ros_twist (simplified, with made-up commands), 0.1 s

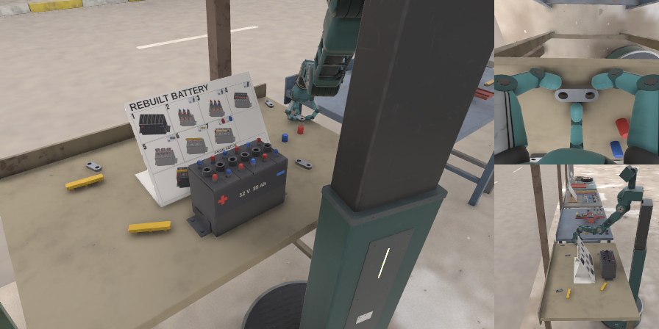R 580 -202 1, 0 0 -100, -97 24 0, 47, tips 0 -32 136, 27 16 136, -28 16 136. Base. Camera -535 470 664, 76 -30 -57, -36 -93 1

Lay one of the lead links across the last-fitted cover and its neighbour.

twist: {linear: {x: 0.000, y: -0.002, z: -0.007}, angular: {x: 0.00, y: 0.00, z: 0.00}}
gripper: {position: 0.047}
thumb: {thumb_x: 0.000, thumb_y: 0.000, thumb_z: 0.000}
index: {index_x: 0.000, index_y: 0.000, index_z: 0.000}
middle: {middle_x: 0.000, middle_y: 0.000, middle_z: 0.000}
cmd_vel: {linear: {x: 0.000, y: 0.000}, angular: {z: 0.00}}
